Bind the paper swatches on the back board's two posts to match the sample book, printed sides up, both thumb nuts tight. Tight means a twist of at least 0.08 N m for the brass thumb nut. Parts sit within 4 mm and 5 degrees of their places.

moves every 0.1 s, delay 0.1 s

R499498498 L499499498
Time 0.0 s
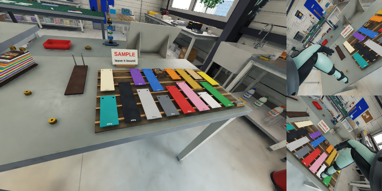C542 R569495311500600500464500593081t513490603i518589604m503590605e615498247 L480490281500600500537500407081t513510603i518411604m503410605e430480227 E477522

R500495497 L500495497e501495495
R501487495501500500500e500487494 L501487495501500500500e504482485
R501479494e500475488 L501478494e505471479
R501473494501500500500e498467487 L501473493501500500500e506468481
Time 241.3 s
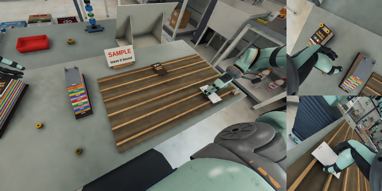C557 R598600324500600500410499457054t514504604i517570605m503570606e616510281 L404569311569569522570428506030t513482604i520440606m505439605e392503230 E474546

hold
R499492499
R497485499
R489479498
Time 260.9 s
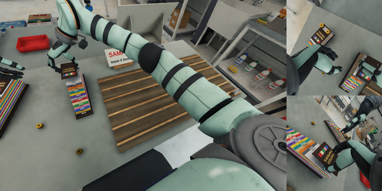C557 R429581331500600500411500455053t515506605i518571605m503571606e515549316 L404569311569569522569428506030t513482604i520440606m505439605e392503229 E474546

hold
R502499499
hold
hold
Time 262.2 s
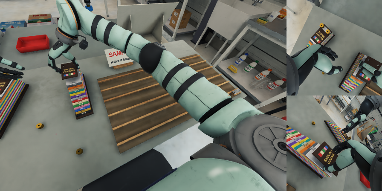C557 R430582331500600501411501455053t515506605i518571605m503571606e516550316 L404569311569569522569428506030t513482604i520440606m505439605e392503229 E474546

R502504499
R502504498
R502503499
R502501500
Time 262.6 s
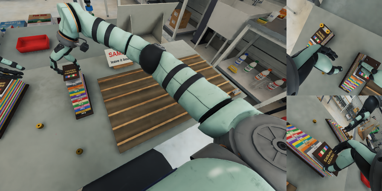C557 R430584331501600502411502455053t515506605i518571605m503571606e516551316 L404569311569569522569428506030t513482604i520440606m505439605e392503229 E474546

R502500499
R502500499
R502499499
hold
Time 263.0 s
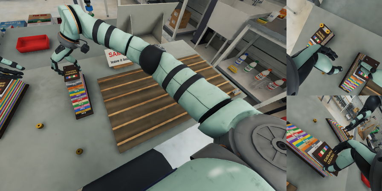C557 R430585331501600502411502455053t515506605i518571605m503571606e516551316 L404569311569569522569428506030t513482604i520440606m505439605e392503229 E474546

hold
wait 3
R501500499
R501501499
hold
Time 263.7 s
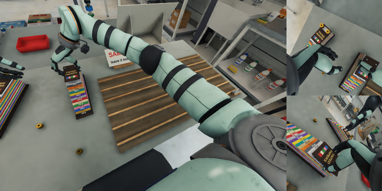C557 R430586331501600502411502455053t515506605i518571605m503571606e516551316 L404569311569569522569428506030t513482604i520440606m505439605e392503229 E474546

R502500499
R502500499
R502500499
R502500499
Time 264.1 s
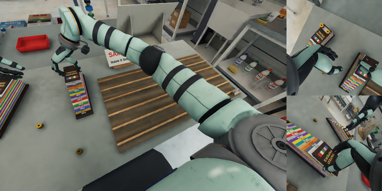C557 R430586331501600502411502455053t515506605i518571605m503571606e516552316 L404569311569569522569428506030t513482604i520440606m505439605e392503229 E474546

hold
hold
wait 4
Rt500508500i500498500m500497500
Rt501500500i500499500m500499500
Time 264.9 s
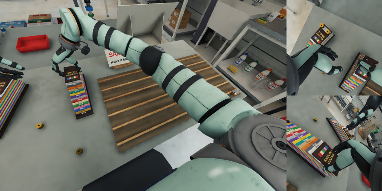C557 R430586331501600502411502455053t515506605i518571605m503571606e516552316 L404569311569569522569428506030t513482604i520440606m505439605e392503229 E474546

Rt500499500i500501500m500501500
Rt500498500i500501500m500502500
Ri500502500m500503500
Rt500498500i500503500m500503500
